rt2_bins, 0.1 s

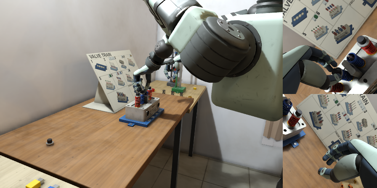R 520 -208 155, 0 0 -100, 87 50 0, 15, tips 12 26 105, 20 53 105, 6 53 105, -9 34 55. L 487 20 130, 0 0 -100, -95 -30 0, 13, tips 13 -26 104, 20 -52 104, 5 -52 105, -8 -35 51. Base. Camera -137 584 350, 72 -64 -27, -66 -75 3

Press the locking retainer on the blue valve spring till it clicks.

0 128 128 128 128 128 128 207 128 128 128 128 128 128 128 128 128 128 128 128 126 128 131 128 128 128 207 128 129 128 128 128 128 128 128 128 128 128 130 128 128 128
